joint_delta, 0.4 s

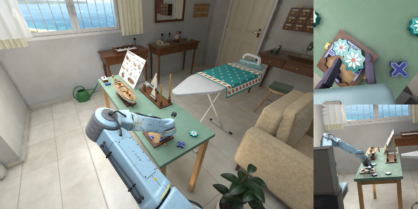R joints -21 67 -66 122 -38 -48 -71, 539 -266 63, 47 -45 -76, -69 -73 1, 58. Torso joints 519. Base. Camera 15 140 723, 70 -42 -57, -51 -86 0

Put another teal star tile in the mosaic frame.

R502515509501527490490496 B500500500
